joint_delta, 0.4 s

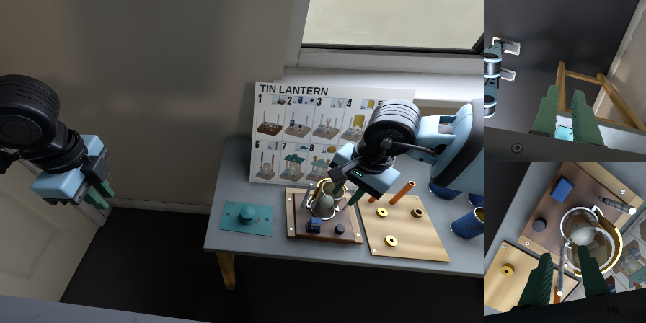R joints 112 44 -94 106 -97 83 -75, 495 -203 138, 1 0 -100, 67 74 1, 30. L joints 138 69 -112 130 92 -83 -26, 391 304 205, 0 1 -100, 100 7 0, 17. Torso joints 383. Base. Head 6 50. Camera 200 8 581, 64 7 -77, 11 -99 0

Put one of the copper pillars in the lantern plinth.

R526540524460535530416508 L501500501500501499500500 B500500500
